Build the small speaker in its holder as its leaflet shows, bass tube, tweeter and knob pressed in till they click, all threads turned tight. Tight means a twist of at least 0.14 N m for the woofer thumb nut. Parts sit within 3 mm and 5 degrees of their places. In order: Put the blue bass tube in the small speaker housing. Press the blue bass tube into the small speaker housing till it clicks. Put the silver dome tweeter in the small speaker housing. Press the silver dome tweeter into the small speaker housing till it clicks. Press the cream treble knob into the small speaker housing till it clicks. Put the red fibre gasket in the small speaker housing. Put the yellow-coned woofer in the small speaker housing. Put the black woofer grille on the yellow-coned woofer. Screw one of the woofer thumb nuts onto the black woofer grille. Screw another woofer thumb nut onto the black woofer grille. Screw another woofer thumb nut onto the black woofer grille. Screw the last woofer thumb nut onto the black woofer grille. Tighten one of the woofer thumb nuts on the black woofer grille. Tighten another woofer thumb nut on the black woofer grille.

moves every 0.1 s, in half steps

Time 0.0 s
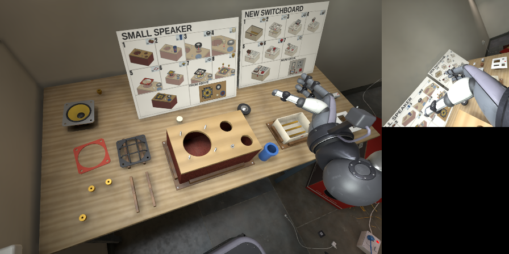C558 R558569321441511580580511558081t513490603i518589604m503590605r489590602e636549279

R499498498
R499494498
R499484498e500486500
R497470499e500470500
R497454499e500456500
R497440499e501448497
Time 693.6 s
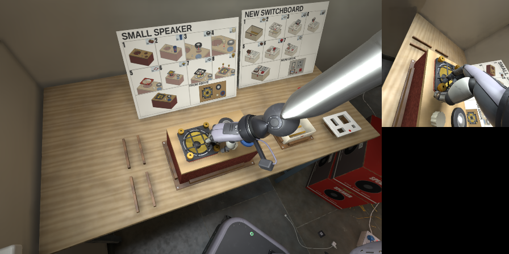C558 R530623309500600500403500526013t513521604i512558603m505537562r492534555e593516307

hold
hold
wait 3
Rt500505500i497501499
hold
hold
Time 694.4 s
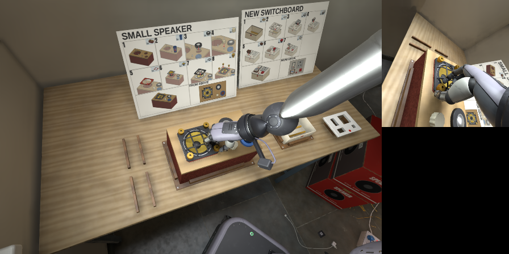C558 R530623310500600500403500526011t513524604i512559602m505537562r492534555e593516307

Rt500504500
Rt500504500
Rt500505500i497505500
Rt500504500
Rt501512496i498493498m500500499r500500499
Rt503526488i502476493m500500498r500500498
Rt506538476i505463483m500500497r500500497
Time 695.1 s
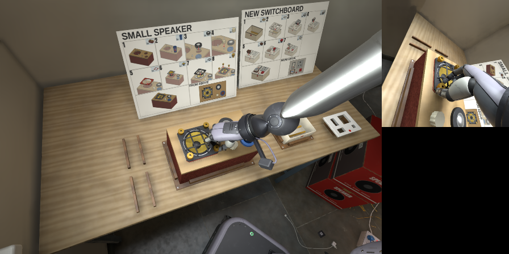C558 R530623309501600499403501526001t513532604i513554601m505536561r492534554e593516307

Rt506538473i504468482m500500497
Rt507539473i505468482m500500497r500500498
Rr500500498
Rt506539472m500500497r500500498
Ri503468480r500500498
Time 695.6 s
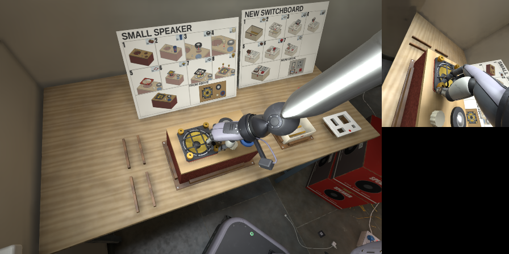C558 R530623310501600500403501526000t513531604i515552602m505537557r492534551e593516307

Rm500500498r500500498
Rt507540471m500500498r500500498
Ri505468481r500501498
R497500499
Rm500501499
hold
Rr499501499
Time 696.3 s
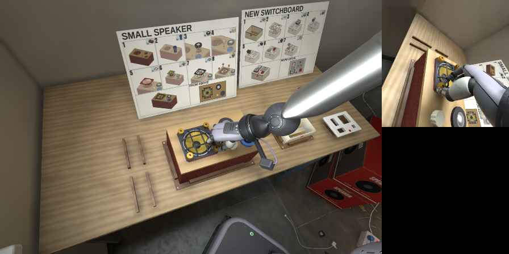C558 R530623309500600500403501526002t513531604i513554603m505538553r492535547e593516307

Rt506536477i506470484
Rt502517493i502486495r500501500
Rt500499500i500501500r501499501
Rt500499500i500502500
hold
R497500499
R496498499i500499500
Rt500503499i500497500
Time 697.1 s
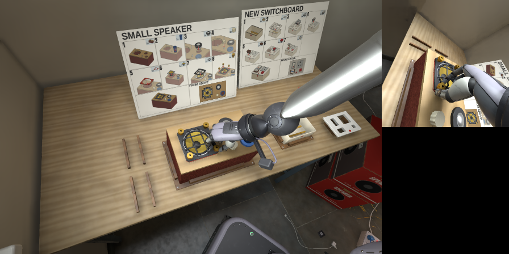C558 R530623310500600500403501526007t513527605i513555603m505538553r492535548e593516307

Ri500495500
Rt500504498i500495499
Rt500505498i500495499
Ri501495499
Rt501507498
Rt501514496i501494499m500499509r500499507
Rt503529487i504479491m500499507r499500505
Rt506541474i507466478m500500502r499501501
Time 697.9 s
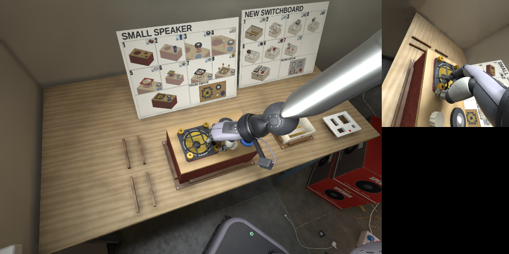C558 R530623310500600500403501526004t513527604i513552604m506536559r492534553e593516307

Rt506541474i508465477m500500497r500500498
Rt506541473i508465476r500500498
Rm500500497r500500498
Rr500500498
Rm500500498r500501498
hold
Ri508464476m500501499r500501498
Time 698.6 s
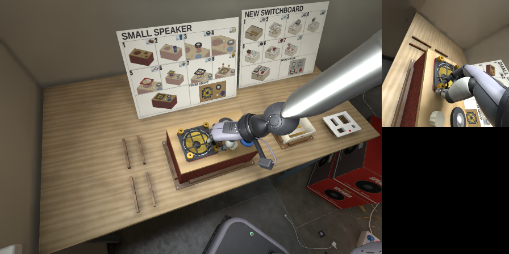C558 R530623310500600500403501526003t513529604i513551604m506537554r491535548e593516307

hold
R497498499500508500500
R497498499503518501500
R497498499503524501500
R497498499502526499500
R497498499500520500500
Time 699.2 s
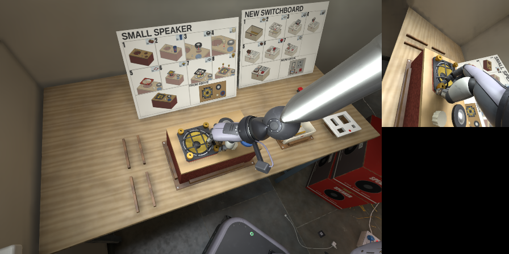C558 R530623309500600500407500536003t512529604i514552604m506537553r491536547e590515304

hold
hold
hold
R498498501500508500500
R498498501500514500500
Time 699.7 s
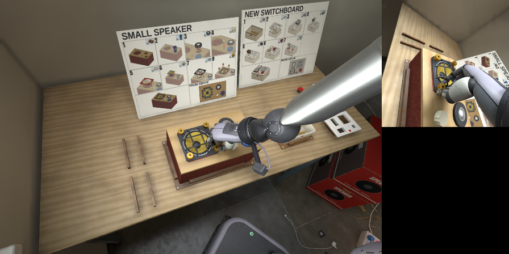C558 R530623309500600500409500541003t511529603i514552604m506537553r491536547e589514302

R498498501500518500500
R498498501502518499500
hold
Rt512540474m500500499r500501500
hold
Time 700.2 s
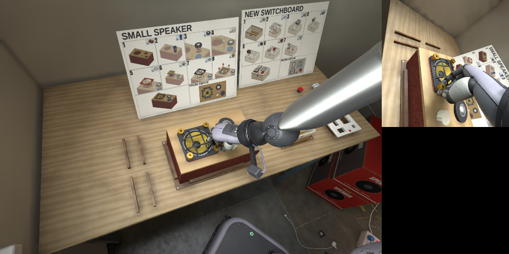C558 R530623309500600500413500550003t509529603i514551604m506538553r491536547e586513298

hold
R498498501500508500500
R498498501500516500500
hold
R498498501501510502500
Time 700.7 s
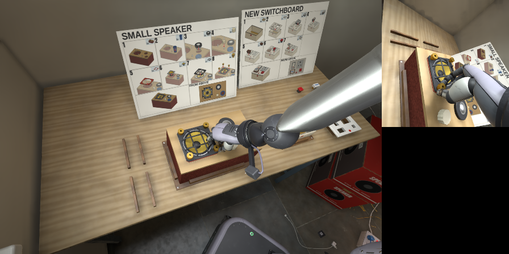C558 R530623309500600500416500555003t510529603i514551604m506537552r491537547e585513296

hold
hold
hold
Rt514540473
R498498501500506500500
R498498501500512500500
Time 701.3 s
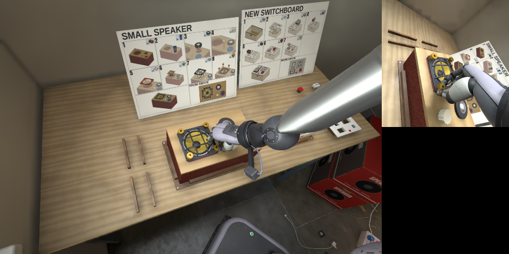C558 R530623309500600500417500556003t510529603i514551604m506537552r491537547e585513296

R498498501502516499500
hold
hold
hold
hold
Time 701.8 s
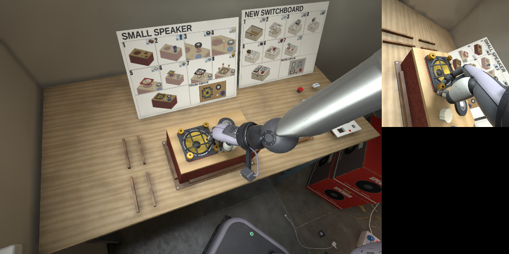C558 R530623309500600501421500562003t509529603i514551604m506537552r491537547e583513293

R498498501500508500500
R498498501500516500500t515540473i508465476
hold
R498498501500510500500
hold
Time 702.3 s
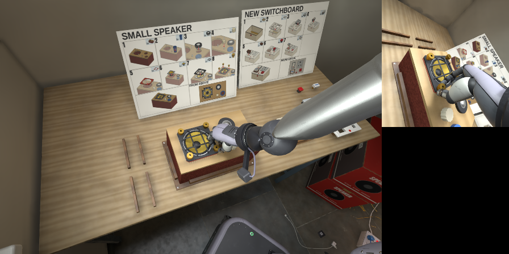C558 R530623309500600500425500567003t509529604i514551603m506537552r491537547e581512290

Rt516541472
hold
hold
Rt509524490i503480491
Rt499500500i500499500
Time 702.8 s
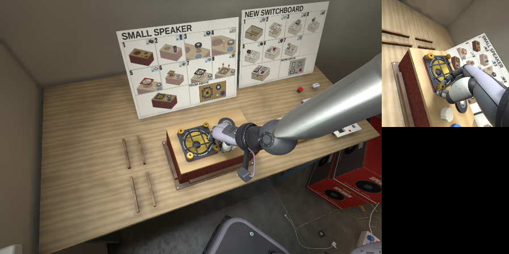C558 R530623309500600500426500567004t510528604i515551604m506537552r491537547e581512290

Rt500499500i500501500
Rt500498499i499503500
Rt501498499i500503500
Ri500503500
Ri500501500
Ri500497500
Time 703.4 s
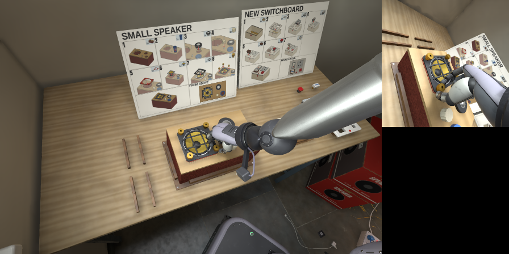C558 R530622310500600500426500567010t509524603i514555604m506537552r491537547e581512290

Ri500496500
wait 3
Ri500498499
hold
R502500499
Ri500498499
hold
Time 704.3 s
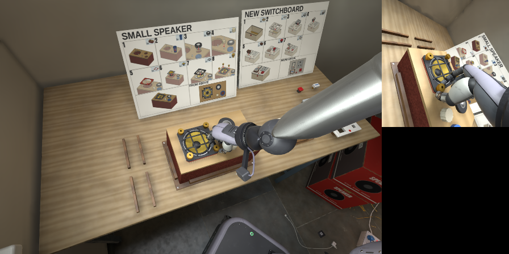C558 R530623310500600500426500567009t510524603i514552603m506537552r491537547e581512290

R501500497
Ri500498500
Ri500497500
hold
R501488497500498500500t500499500i500498499
R502470499500496500500
R498456505500486500500
R494450517500474500500
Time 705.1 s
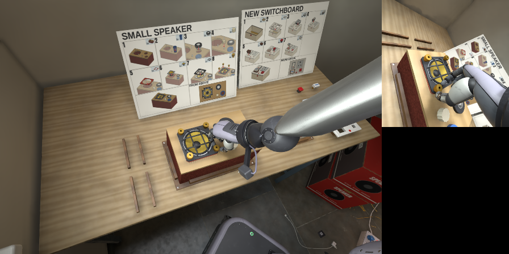C558 R530619310500600500424500565009t509523603i514551603m506537552r491537547e583510288

R488460530500462500500t501496500i500503501m500499503r500499502
R482474545500456500500t502497501i500506502m500499506r500498505
R481488554500454500500t502498501i499506502m500498506r500498505
R480494556500452500500i499505501m500500505r500499505
R480502556500452500500t501500501m499501504r500499504
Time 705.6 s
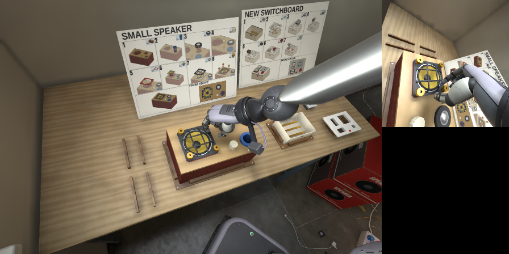C558 R526614319500600500408500540014t511520604i513557605m506536559r492534552e592511298

R480508556500452500500t501500500
R484518549500456500500m500500502
R490530536501462502500r500500501
R495536521503472501500m500500501
R497538510
